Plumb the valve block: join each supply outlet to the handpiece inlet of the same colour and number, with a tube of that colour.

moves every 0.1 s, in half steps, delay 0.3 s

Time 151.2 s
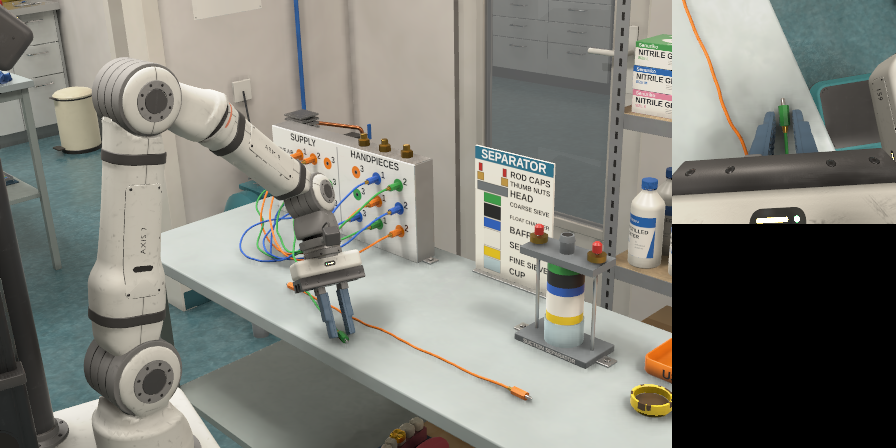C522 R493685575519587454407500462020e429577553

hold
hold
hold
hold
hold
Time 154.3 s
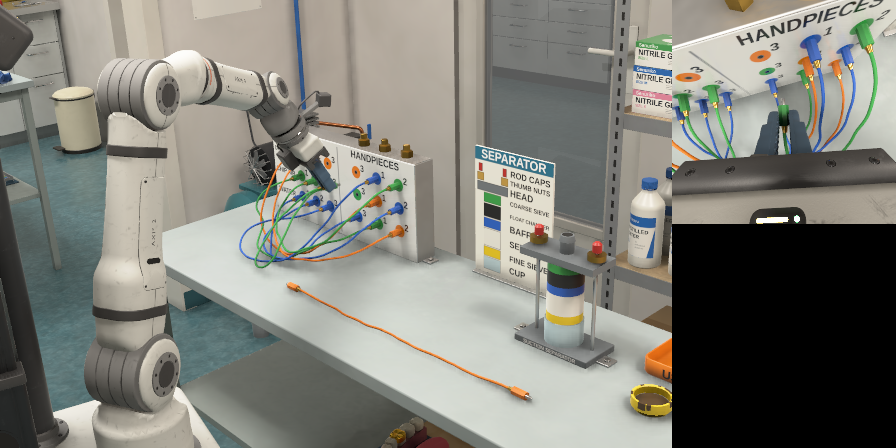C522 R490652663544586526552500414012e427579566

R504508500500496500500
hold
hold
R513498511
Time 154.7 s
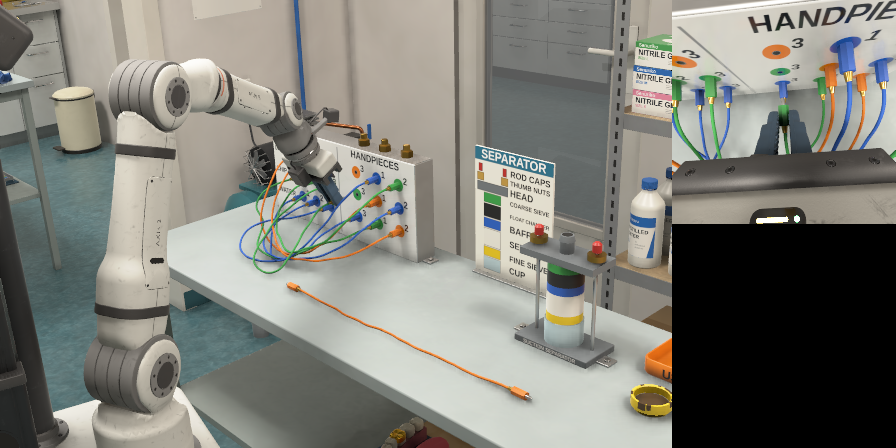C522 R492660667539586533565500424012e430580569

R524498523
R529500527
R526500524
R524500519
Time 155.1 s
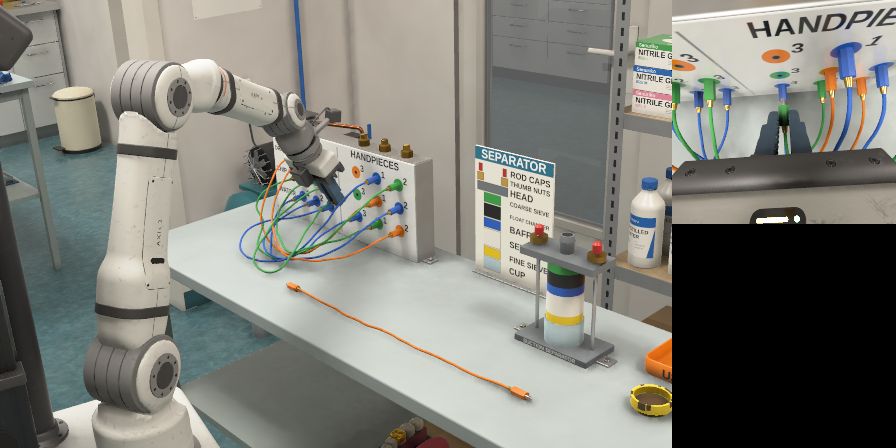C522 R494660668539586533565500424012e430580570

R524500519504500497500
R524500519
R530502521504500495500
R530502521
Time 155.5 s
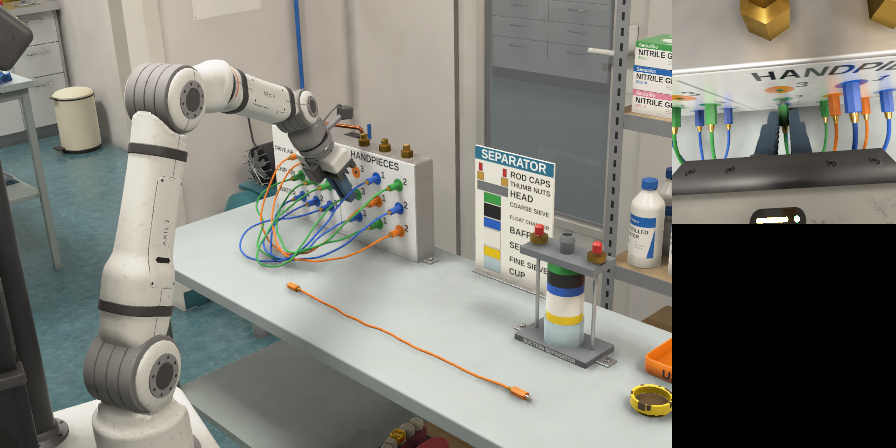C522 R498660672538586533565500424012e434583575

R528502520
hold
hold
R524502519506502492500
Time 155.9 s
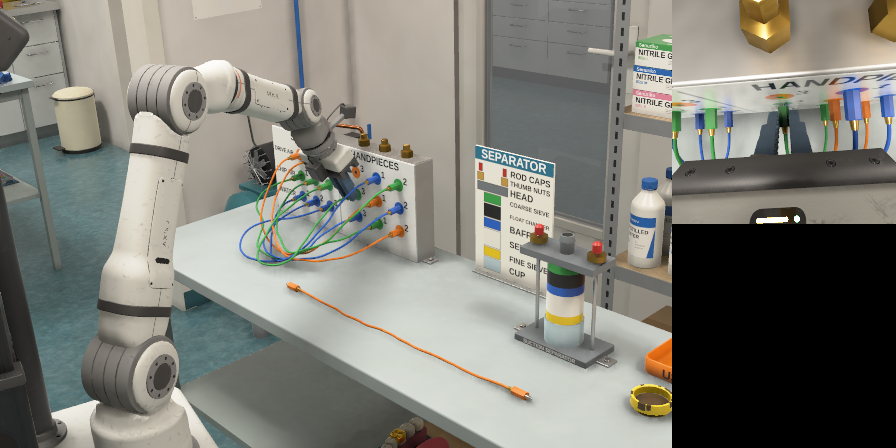C522 R500660673538587533565500424012e435584577

R524504519
hold
R525502517
hold
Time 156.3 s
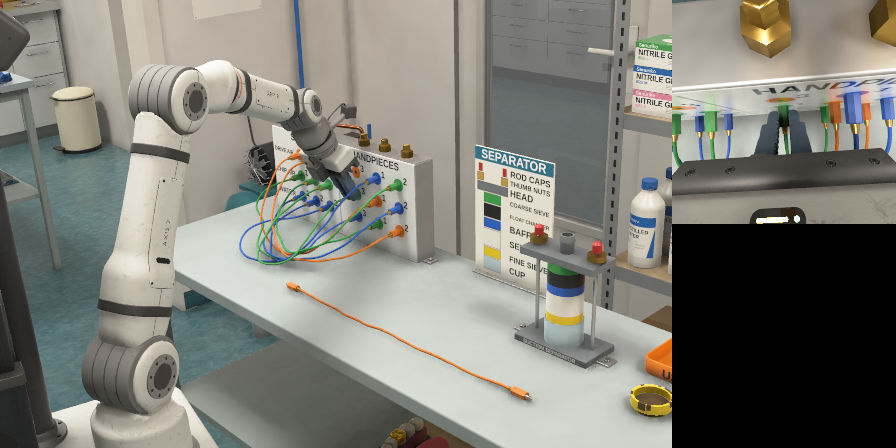C522 R500660674539586533565500424012e435584577

hold
R517502511504500495500
R510502507504500497500
R504500502501500498500
R497500496500500500500
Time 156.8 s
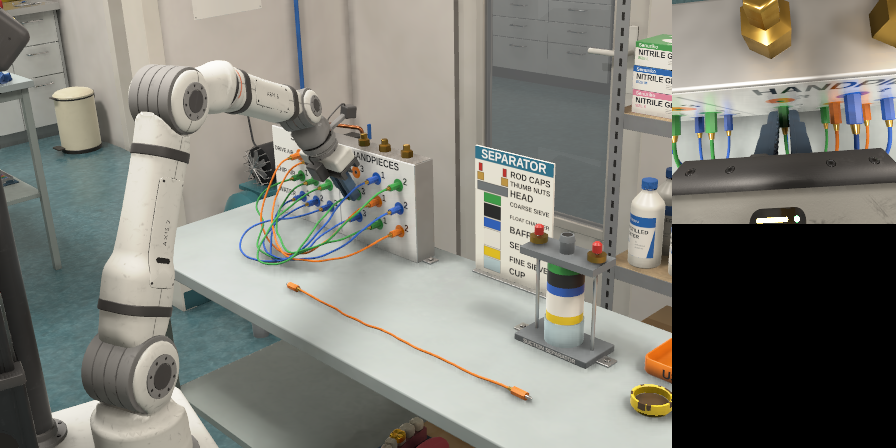C522 R500660674539586533565500424012e435584577

hold
hold
R497500496499500502510
R497500496499500502508
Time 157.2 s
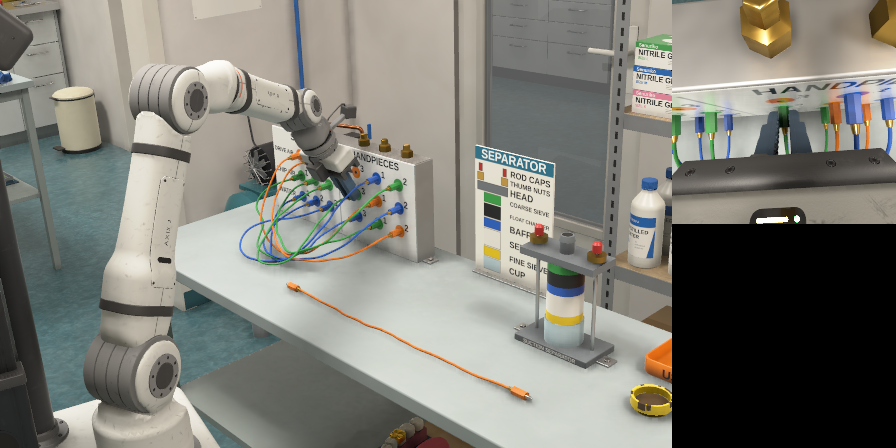C522 R500660674539586533565500424012e435584576

hold
hold
hold
hold
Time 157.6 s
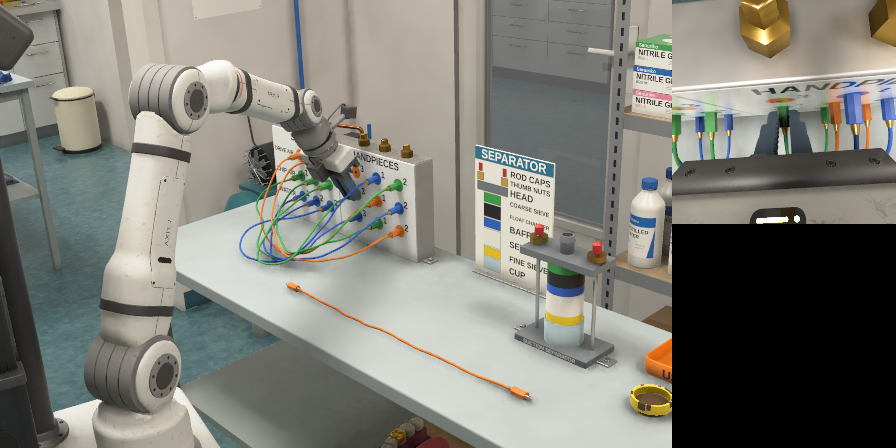C522 R500661673538586533565500424017e435584576

R492478494500494500500
R483454485500484500500
R469428472500472500500
R462422459500460500500
R459442442500448500500
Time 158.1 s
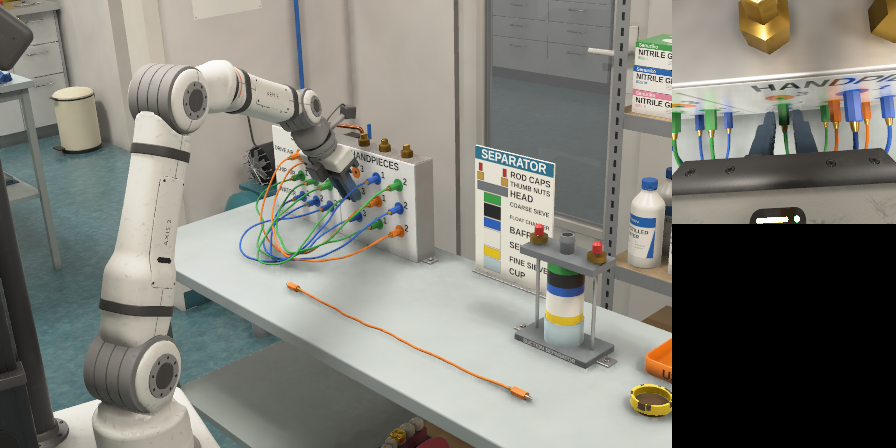C522 R499660673538586534566500425020e434583575

R459472424500440500500
R461498416500436500500
R462510415500436500500
R462522415500436500500
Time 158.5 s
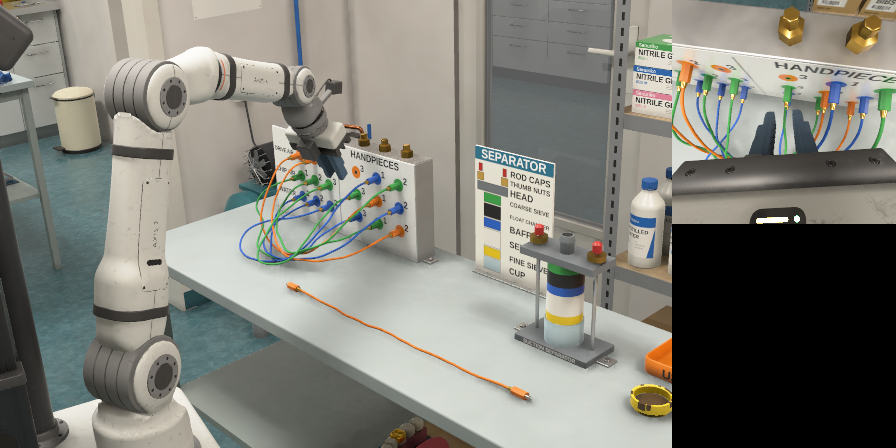C522 R492646665528586542583500445020e429578563

R462530415500436500500
R460542414498436499500
R462552415498436499500
R462562415497434501500
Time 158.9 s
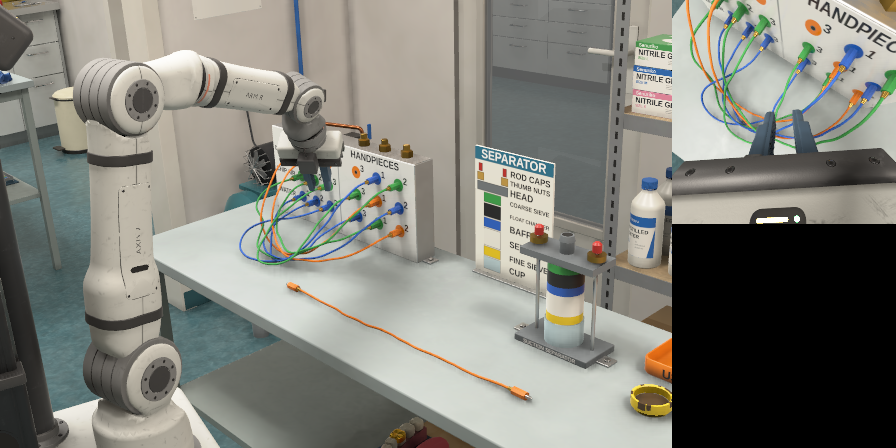C522 R484647648507586551599500486020e422576549

R465568421500436500500
R473578440500442500500
R484582465500452500500
R494572486498464499500
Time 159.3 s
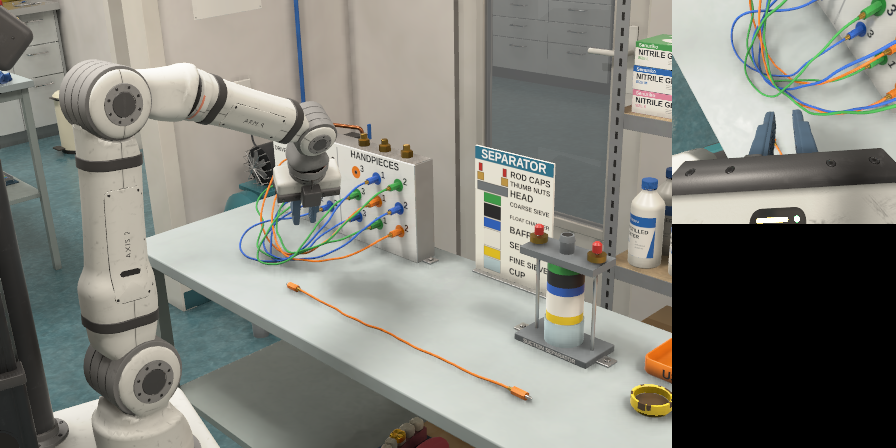C522 R476657630485586548595500530020e420575545

R496552494498476499500
R498526499498488499500
R500508500
hold
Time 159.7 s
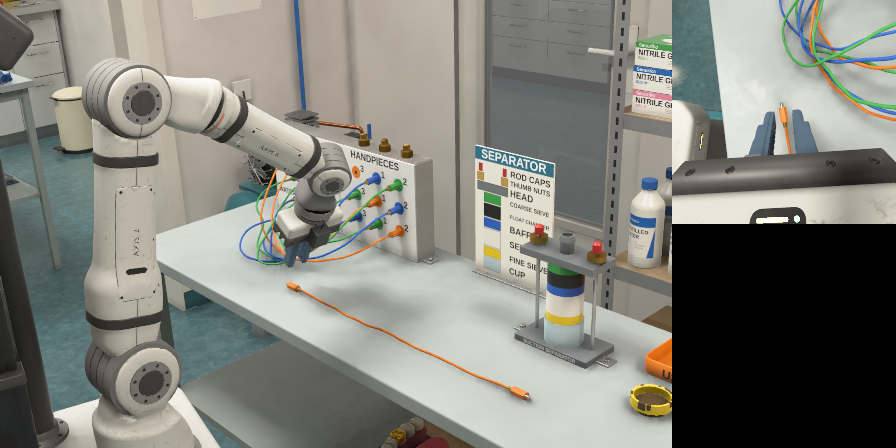C522 R472673622470586541580500561020e427576549

hold
hold
hold
R502500501
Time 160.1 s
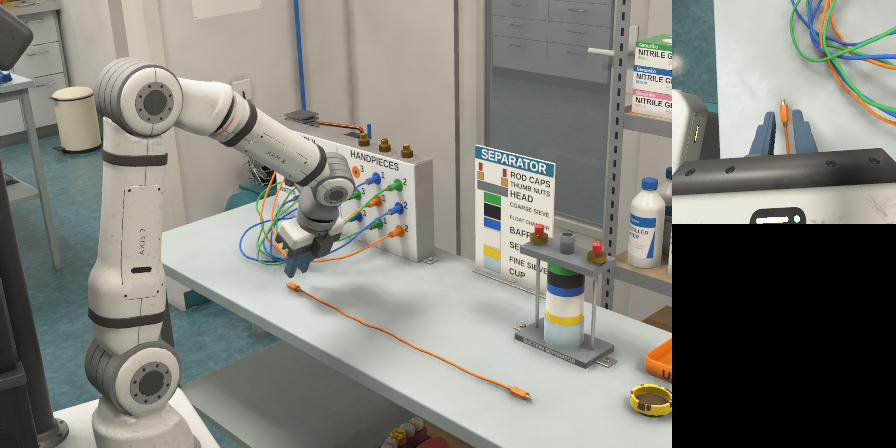C522 R472676622468587538576500565020e429577551

hold
hold
hold
R496514503500498500500
R492528507500496500500
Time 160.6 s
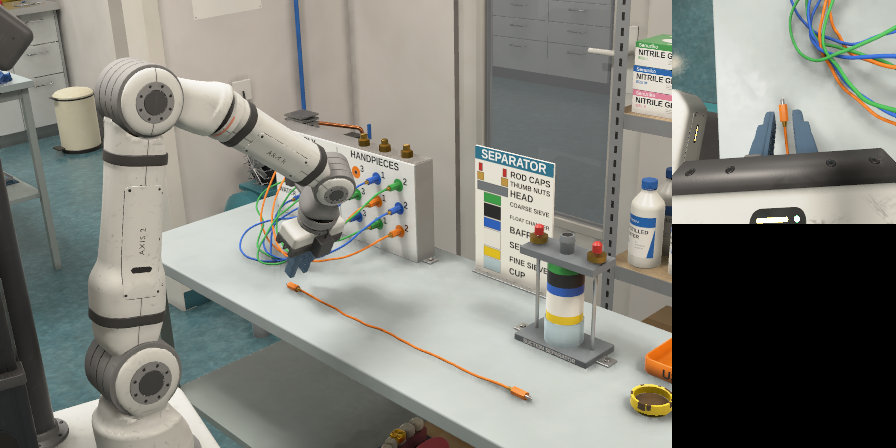C522 R472676622468587538576500565020e429577552

R492534507
R496530503
R498526499
R500522500
R500512500
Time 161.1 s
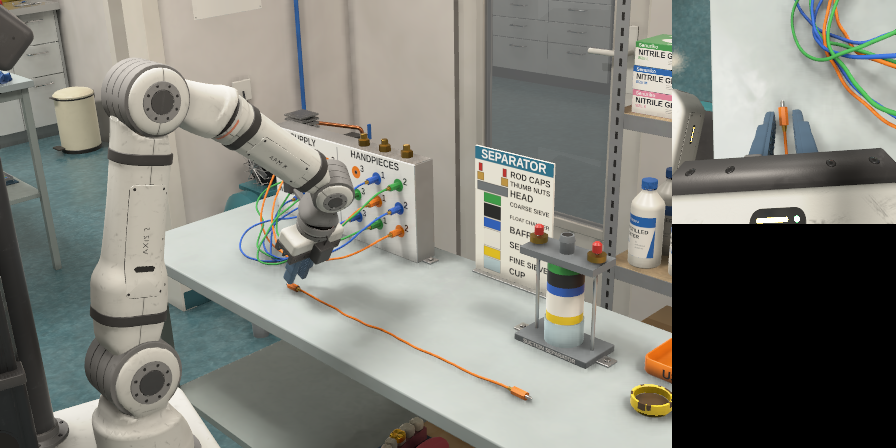C522 R471681623467587538575500566020e431577554

hold
R500502500
R500502500500500500481
hold
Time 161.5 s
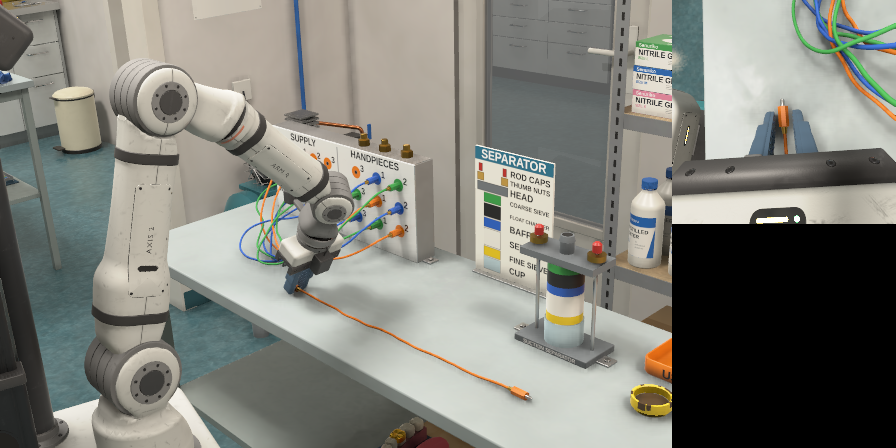C522 R471685623467587538575500566019e434578555

hold
hold
hold
hold
hold
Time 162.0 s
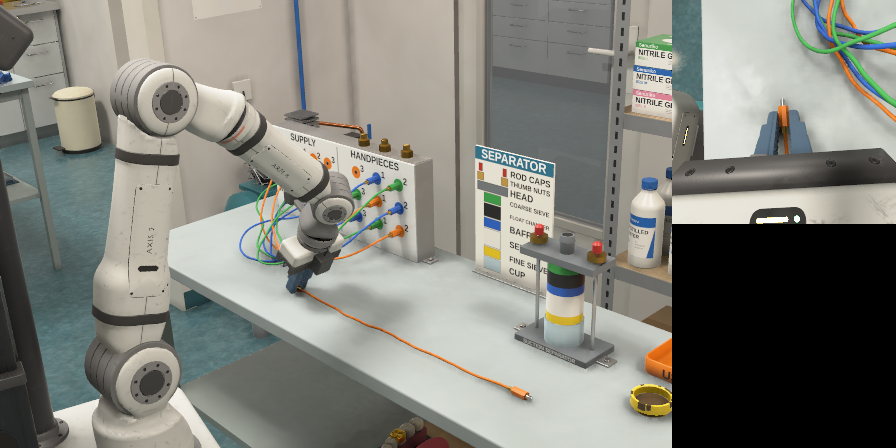C522 R471685623467587538575500566011e434578555

hold
R500482500500508500500
R499458502500518500500
R500430513500530500500
R502416528500542500500
R503422557500552500500
R503436581500558500500
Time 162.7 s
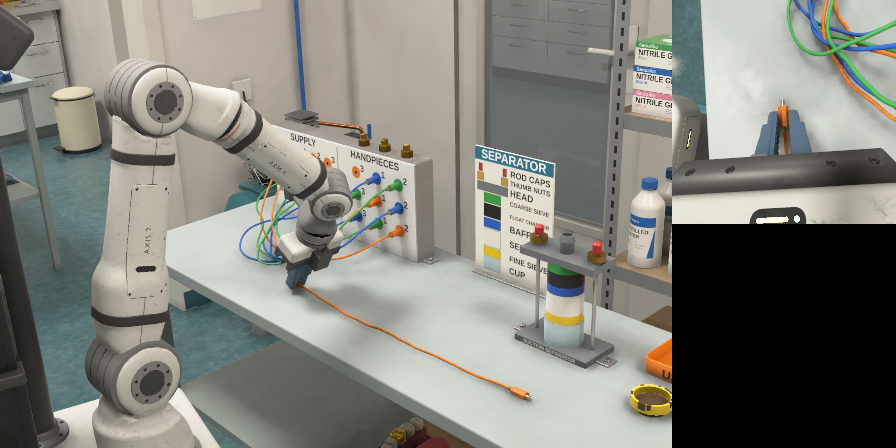C522 R471682623469587540579500562011e431577553

R503448599500560500500
R504450602500560500500
R502450601500562500500
R504452602502562501500
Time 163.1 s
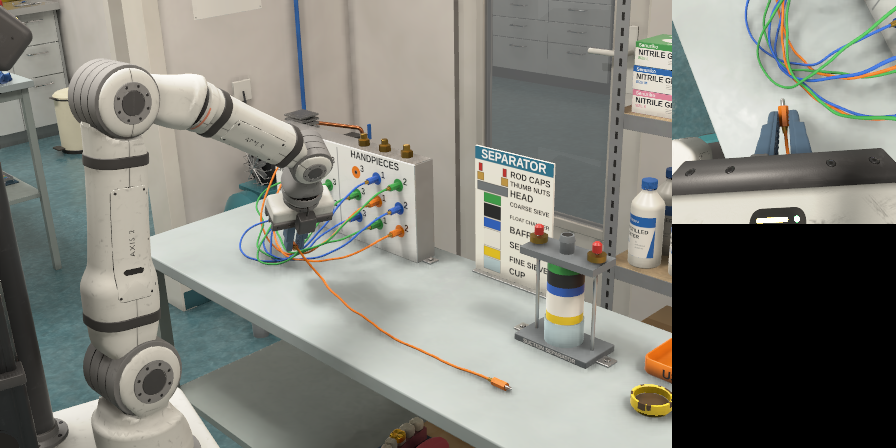C522 R472666633485587547595500532011e422575547

R502452601502562501500
R503452599502560501500
R503452599500562500500
R505456596500562500500
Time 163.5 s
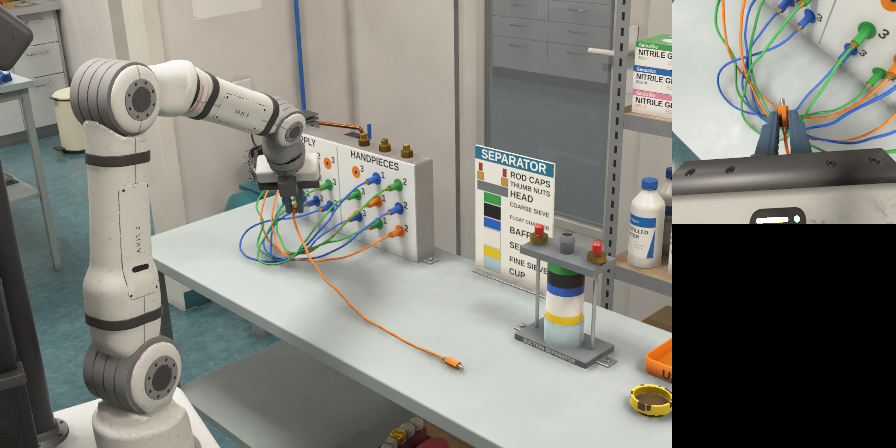C522 R473656654506587549599500490011e422576551

R512476581500560500500
R518500562502554501500
R522516537502542501500
R517518520500530500500
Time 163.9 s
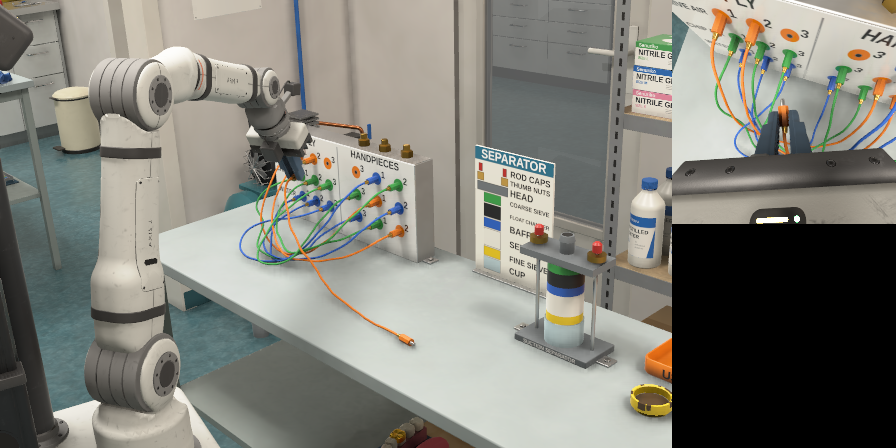C522 R473647674525587542586500449011e425578565

R510512507
R504506502501506498500
hold
hold
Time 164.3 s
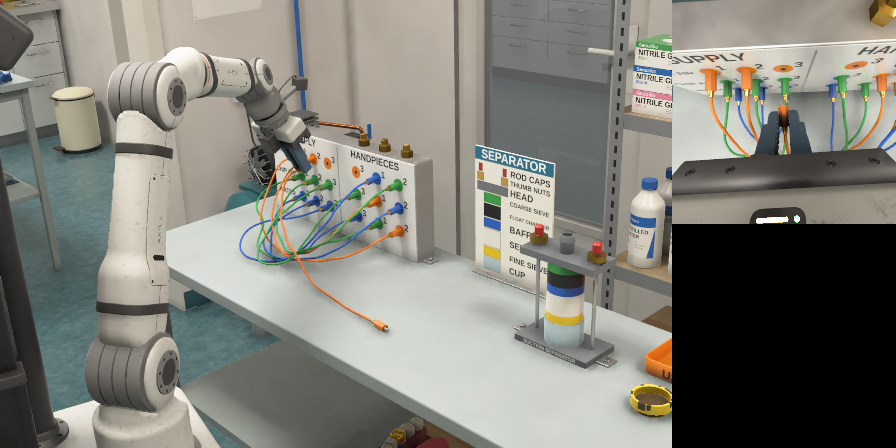C522 R477648683537587533567500426011e427582577

hold
hold
R514498511
R529498523
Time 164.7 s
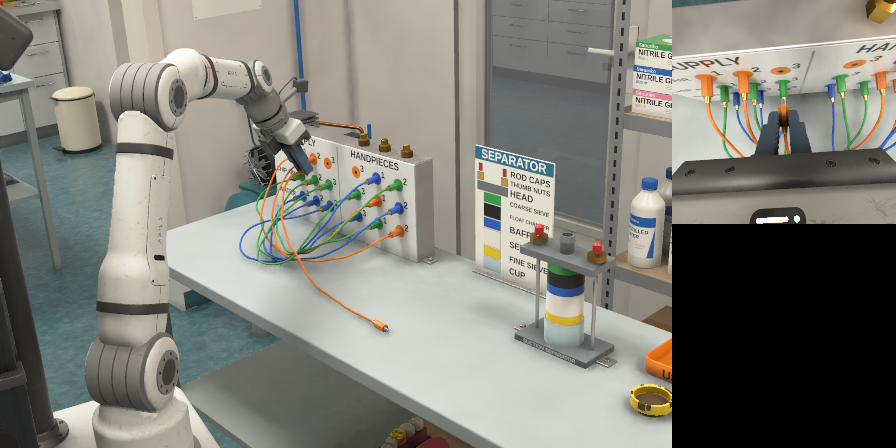C522 R477649683538586533565500424011e427583577

R533500527
R526500524
R523498520503500499500
R526500519504500497500
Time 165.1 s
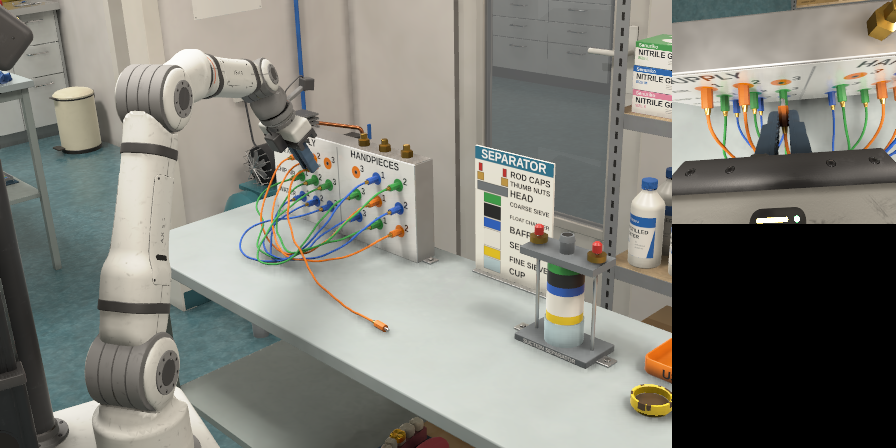C522 R481649686538587532565500424011e429584580

R526502519504500495500
R531502524
R528502520504500495500
hold
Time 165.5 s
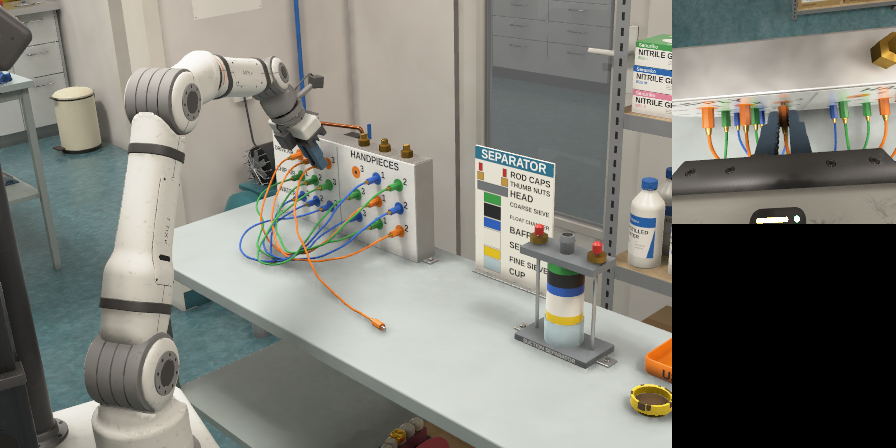C522 R485648689538586533565500424011e431586584

hold
R515502510504500495500
R508500506502500496500
R502500501501500498500
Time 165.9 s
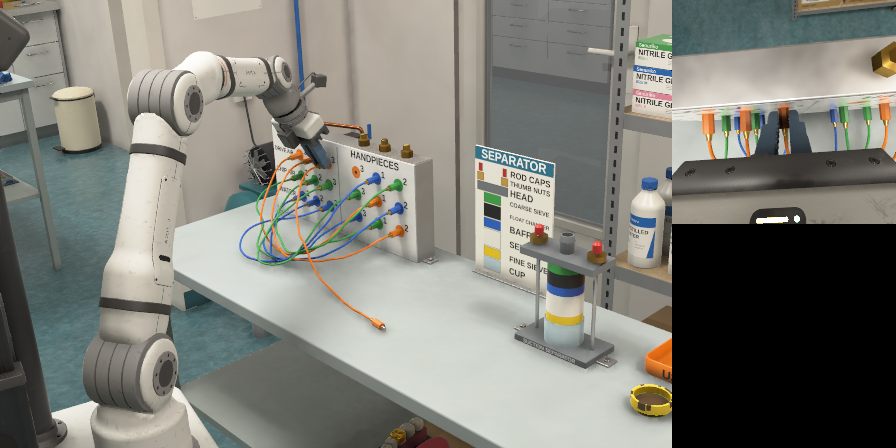C522 R486648691538586533565500424011e432587586

R496500498500500500500
hold
hold
R496500498499500502510
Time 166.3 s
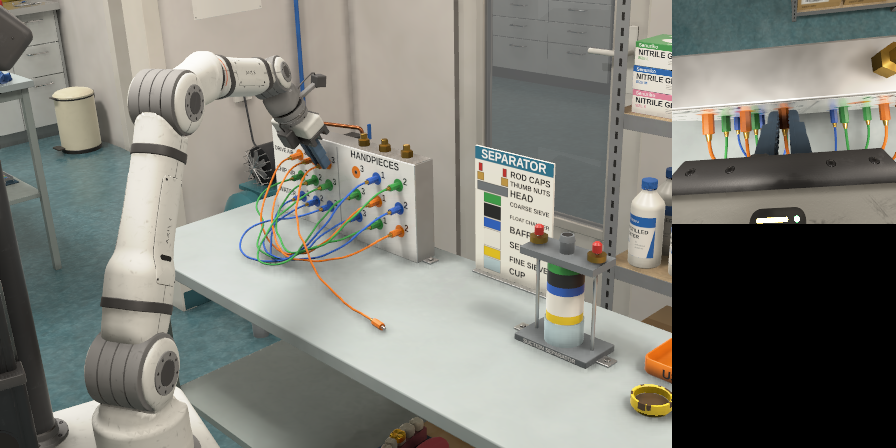C522 R486648691538586533565500424011e432587585

R496500498499500502509
hold
hold
hold
hold
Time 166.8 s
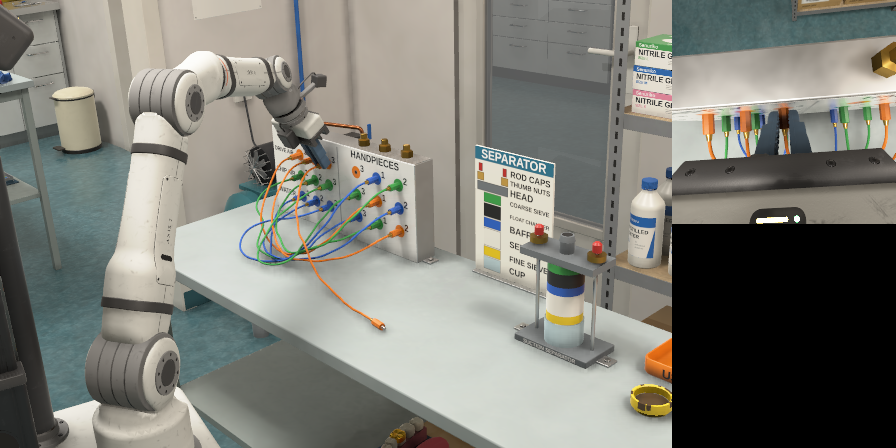C522 R486648690538586533565500424015e432587585

R493480492500508500500
R485462481500518500500
R480444459500532500500
R482444436500544500500
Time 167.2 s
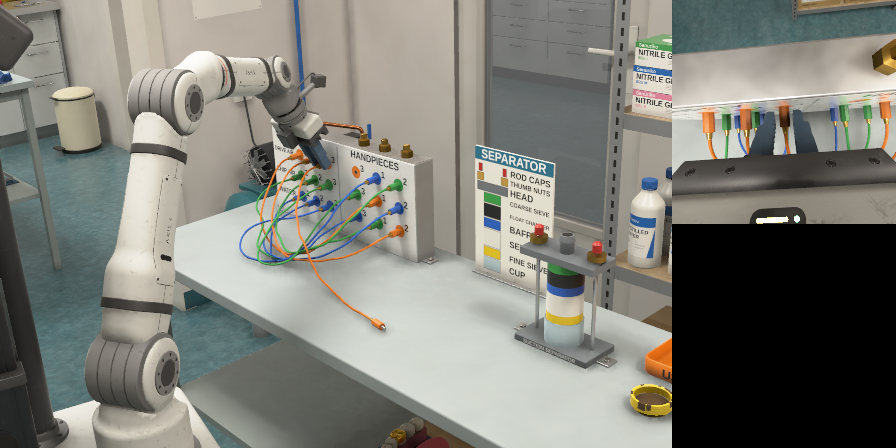C522 R486648690538587532565500424020e432587585

R501470411500548500500
R519502393498546499500
R532524384498546499500
R532526384498544499500
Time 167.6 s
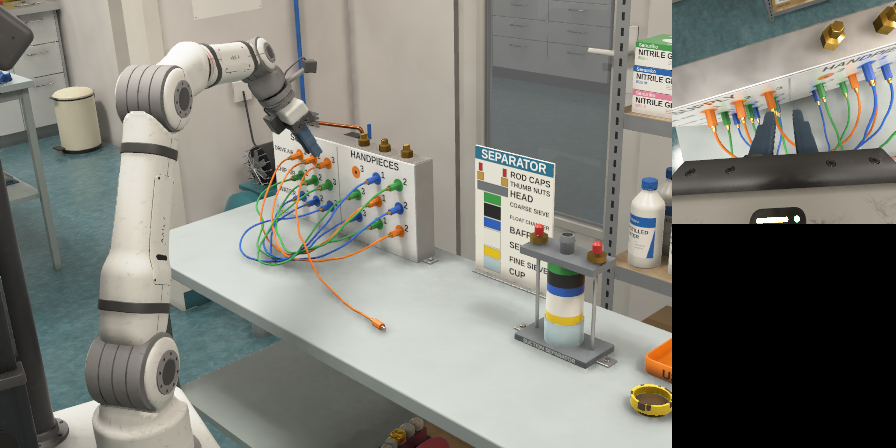C522 R482638681545587523544501410020e428584581

R532528384500544500500
R534530385499544502500
R531530386499544502500
R530532388498542499500
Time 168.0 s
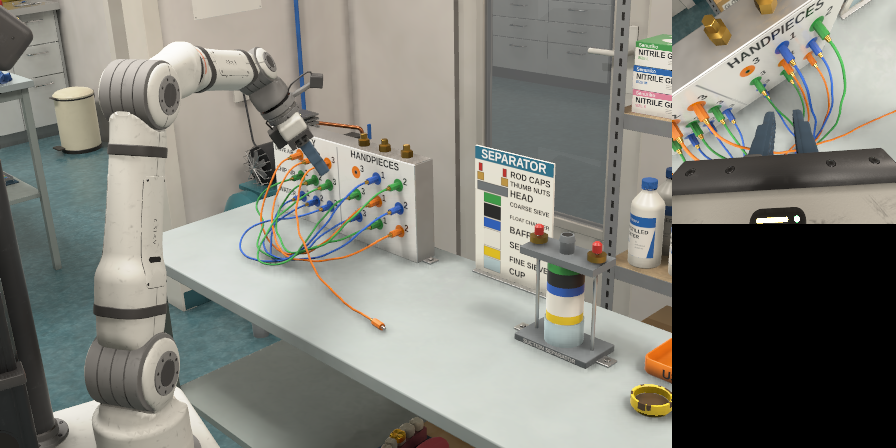C522 R488642658550586508514500401020e426580569

R530534388498542499500
R530536388498544499500
R530536388497544501500
R528538389499542502500
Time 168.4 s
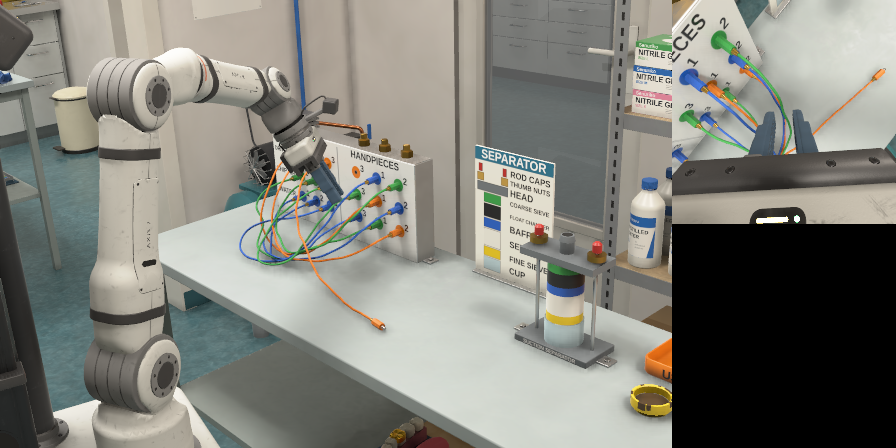C522 R494649634549587493484501401020e425577560

R527540391500542500500
R528540391498542499500
R528542391498542499500
R528544398500542500500
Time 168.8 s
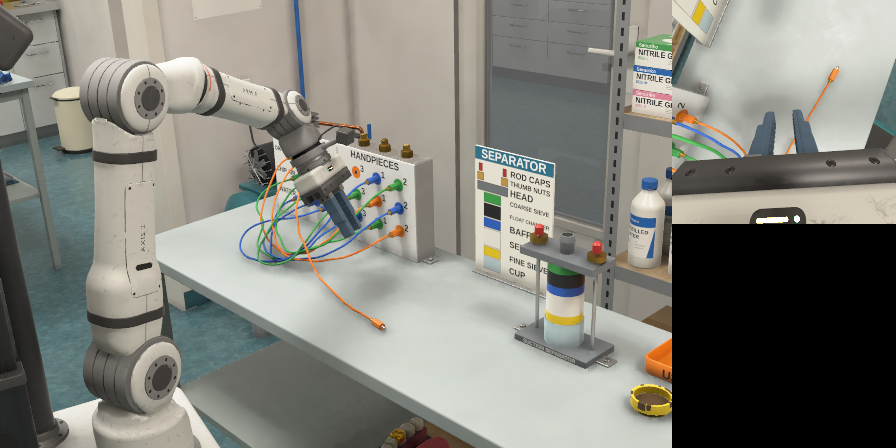C522 R500657612544587478456500410020e424576554

R520554418500546500500
R511562445498548499500
R506558474497538501500
R501540489498526499500
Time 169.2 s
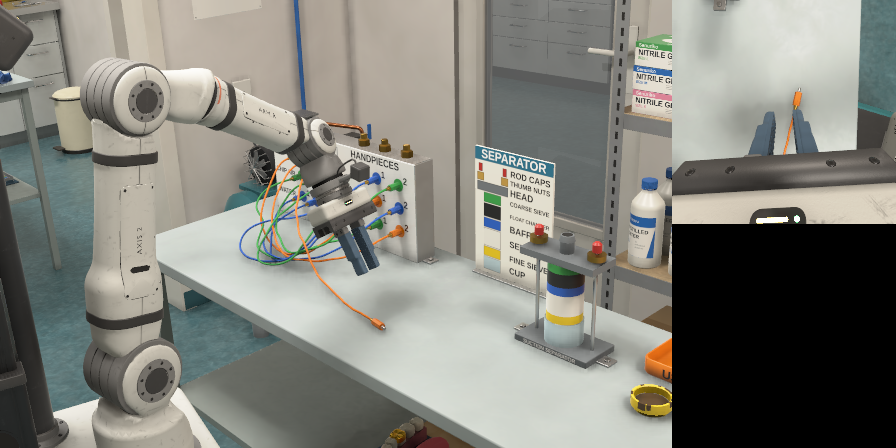C522 R506666590536587466431501428020e425576551

R498520499500514500500
hold
hold
hold
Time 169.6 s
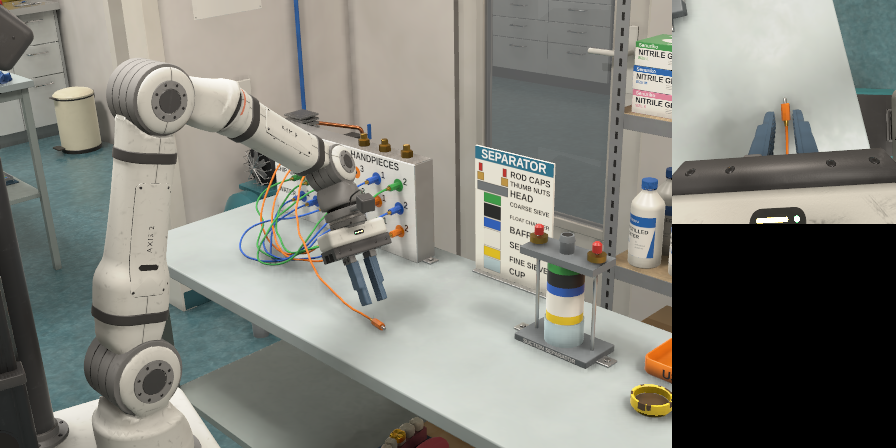C522 R507676585527587458415500447020e432578556

R503512495
R505526489
R505532489
R504528495
R501524498
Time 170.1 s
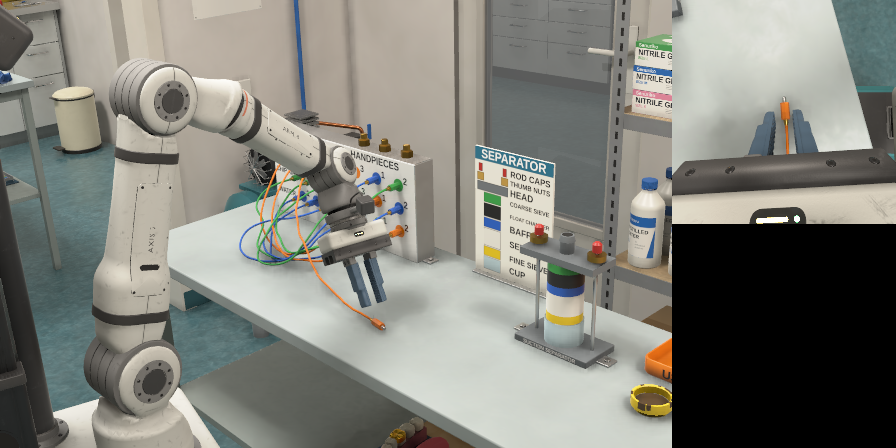C522 R507677585526587458415500448020e433578557

R500522500
R498514499
R500504500
hold
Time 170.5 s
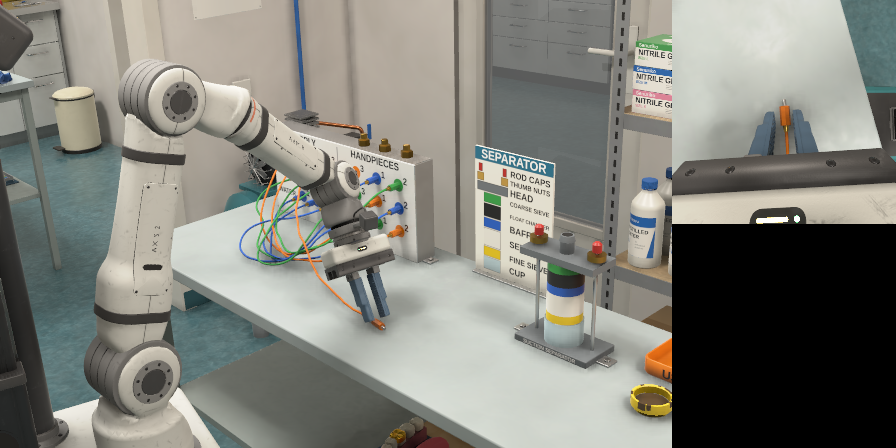C522 R508683584526587458415500447020e436579559

R500500500500500500480
hold
hold
hold
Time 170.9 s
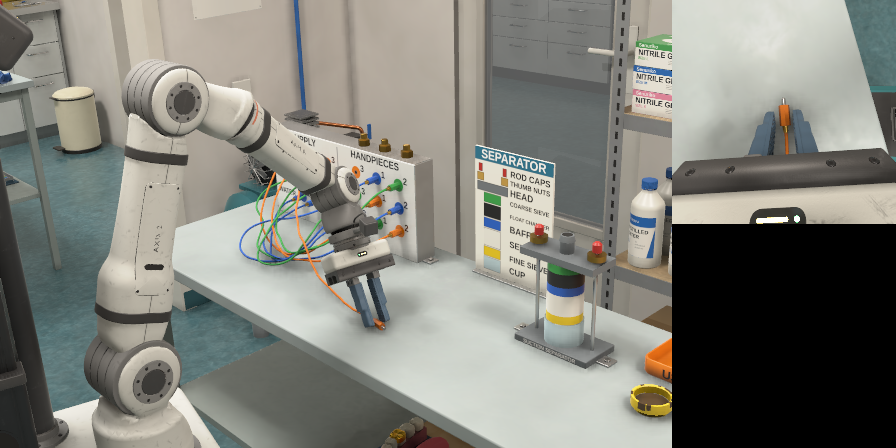C522 R508685584526587458415500447020e437579560

hold
hold
hold
hold
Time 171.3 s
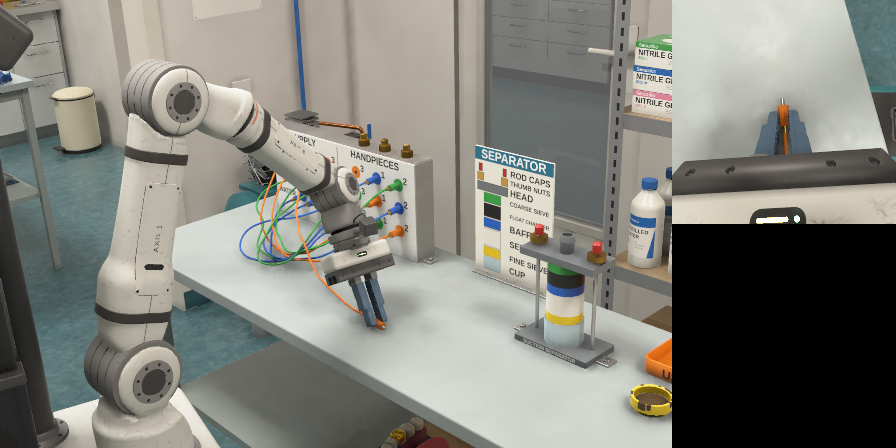C522 R508685584526587458415500447011e437579560

R502476501500492500500
R501452503500482500500
R498420513501466498500
R494408530500456500500
R487414563500448500500
R479434592500446500500
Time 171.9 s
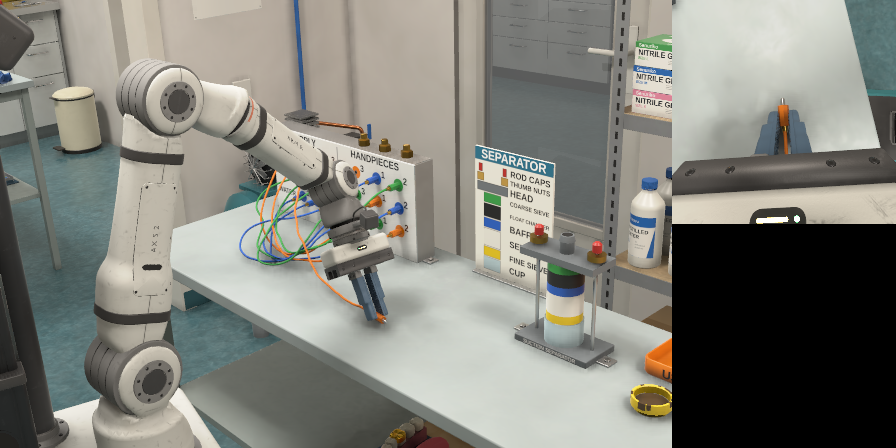C522 R508681584529587459418500443011e434578557

R475448610500446500500
R473450614500446500500
R473452614500444500500
R471456615502444501500
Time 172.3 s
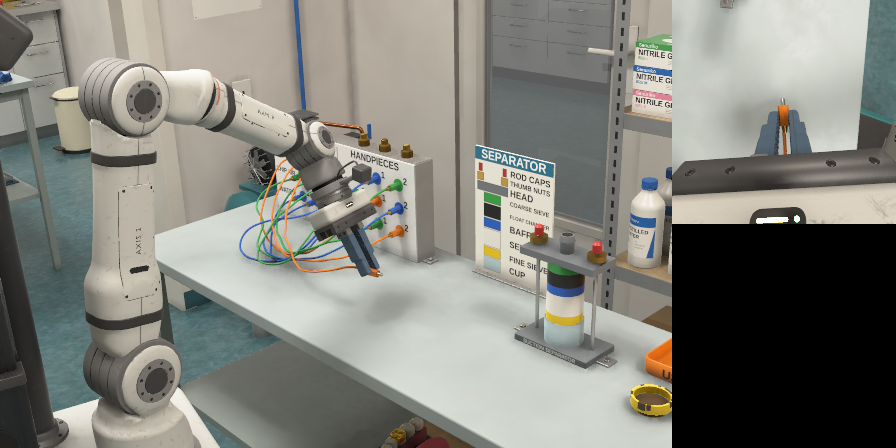C522 R505664595541587471442500418011e424576550

R472460617502444501500
R471462619502444501500
R470464621500444500500
R468466620501442498500
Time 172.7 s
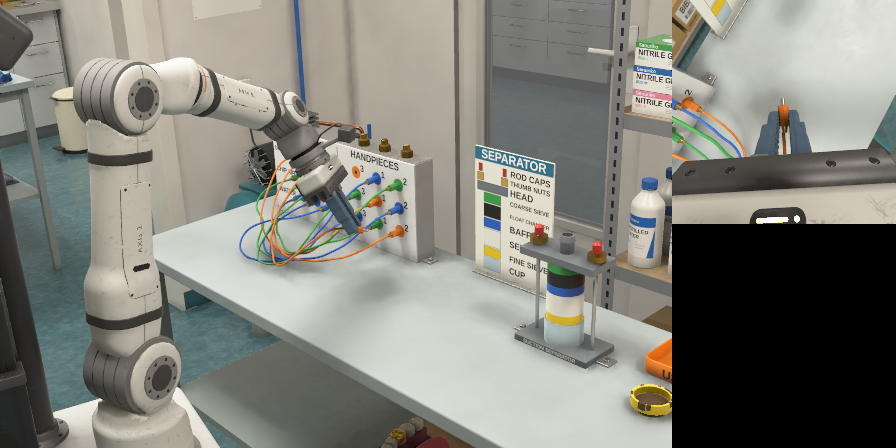C522 R500654618549586488477500403011e423576552

R470468621503442499500
R472474617502442501500
R485496599502442501500
R500518578502444501500
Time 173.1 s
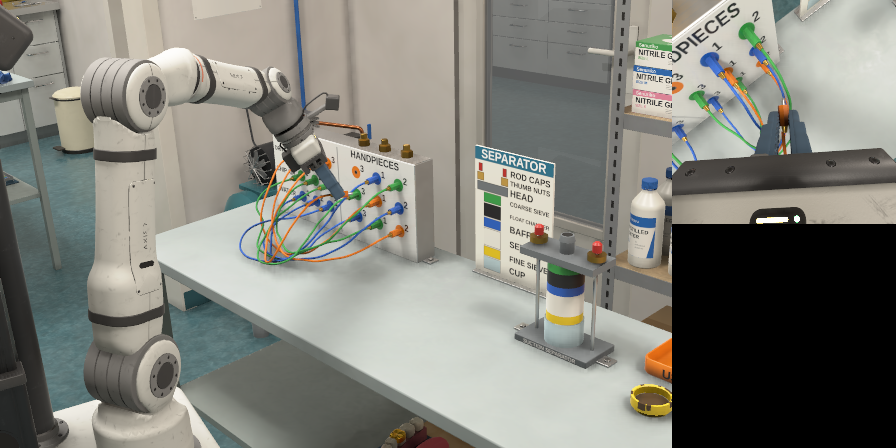C522 R493646643550586508517499401011e424577557

R512530548502456501500
R515530525502470501500
R509520509
R504506500500494500500
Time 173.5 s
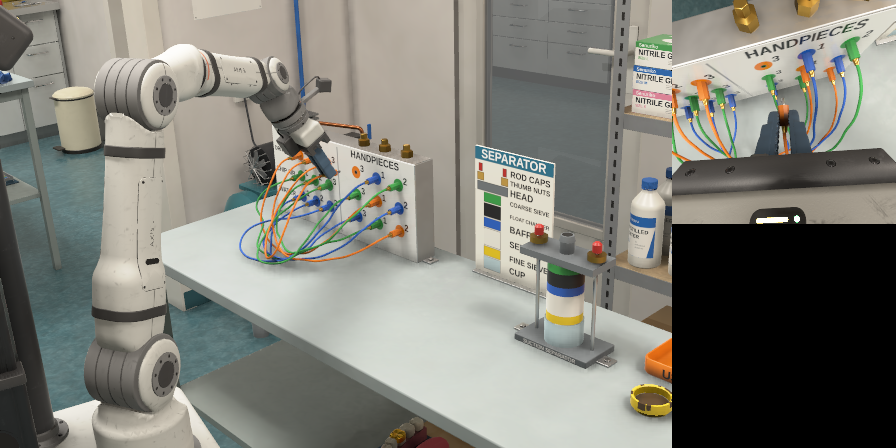C522 R490645663543586527554500416011e426579565

hold
R501500498500500500500
R502500501
R514500511
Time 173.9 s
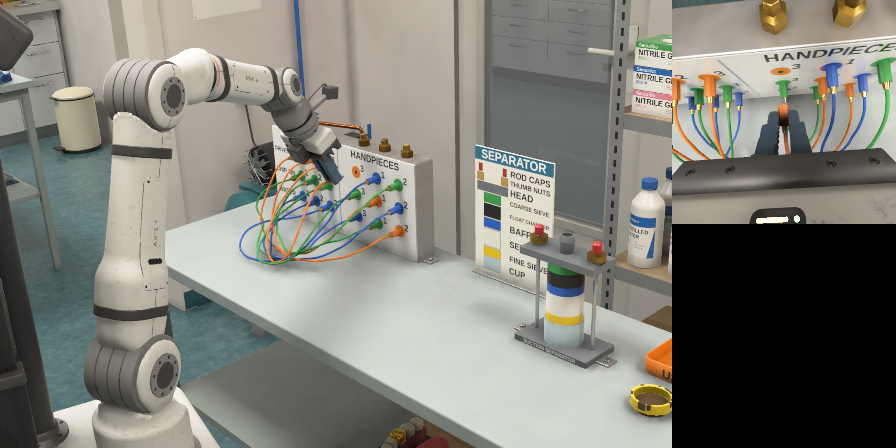C522 R492649667538586533565500424011e428579567

R527500522
R530500526
R524500523
R523498520502500496500
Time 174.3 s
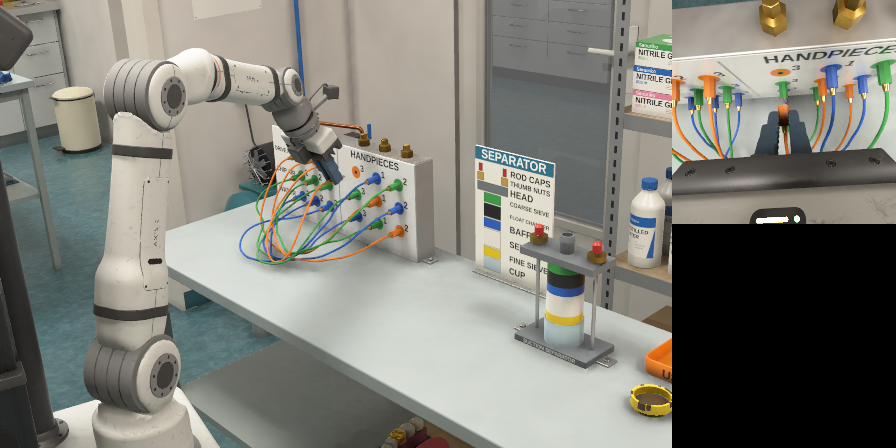C522 R493649667538586533566500424011e429580567

R525500521
R528502520504500495500
R532502525
R532502525
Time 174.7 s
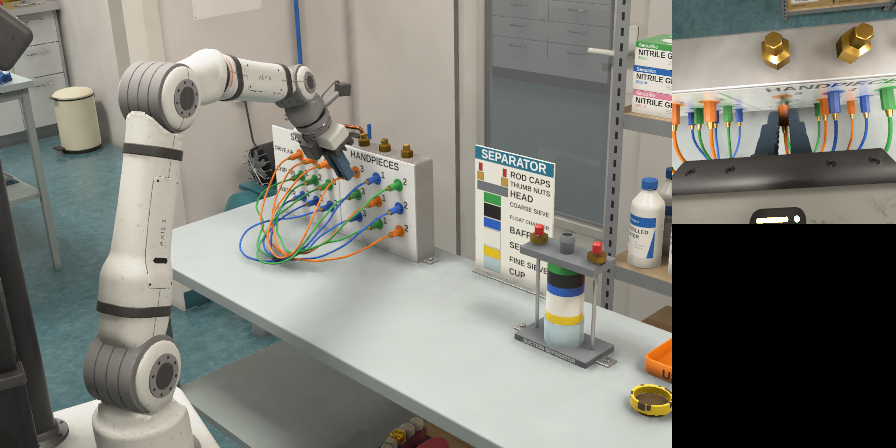C522 R498649672538586533566500425011e432582573

hold
hold
hold
hold
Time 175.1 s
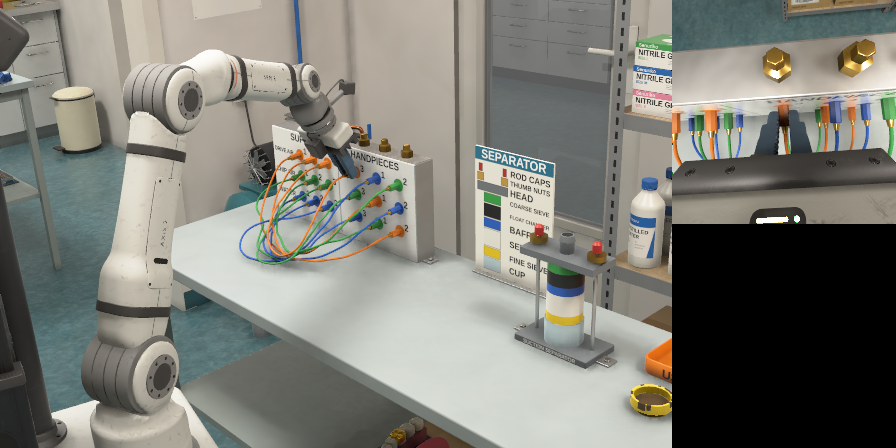C522 R500649674538586533566500424012e434583575

R517502511
R508502506504500495500
R502500501501500498500
R497500496
